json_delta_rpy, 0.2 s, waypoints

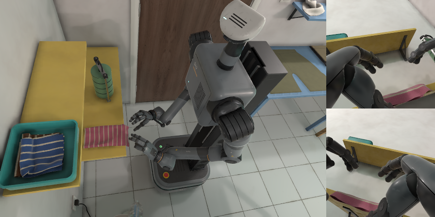R 381 -55 10, 84 52 -15, 18 0 98, 81, tips 17 -2 124, 28 95 125, 6 95 124, -13 40 66. L 387 46 18, 78 -58 -22, -28 -1 -96, 81, tips 17 2 124, 28 -96 125, 6 -95 124, -13 -40 67. Base. Camera 456 503 1026, -21 -53 -82, -97 18 14

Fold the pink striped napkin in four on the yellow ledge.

{"right": {"position": {"x": 0.7, "y": 6.9, "z": -4.7}, "rotation": {"roll": -0.2, "pitch": -2.0, "yaw": -0.5}, "thumb": {"thumb_x": 0.1, "thumb_y": 0.1, "thumb_z": 0.0}, "index": {"index_x": 0.4, "index_y": 0.2, "index_z": 0.0}, "ring": {"ring_x": -0.2, "ring_y": 0.7, "ring_z": -0.2}}, "left": {"position": {"x": -3.4, "y": -2.8, "z": -11.0}, "rotation": {"roll": 0.9, "pitch": -5.6, "yaw": 4.0}, "grip": 0.86, "thumb": {"thumb_x": 0.2, "thumb_y": 0.1, "thumb_z": -0.1}, "index": {"index_x": 0.1, "index_y": 0.2, "index_z": 0.0}, "middle": {"middle_x": 0.0, "middle_y": -1.1, "middle_z": 0.0}, "ring": {"ring_x": 0.0, "ring_y": 0.0, "ring_z": -0.5}}}
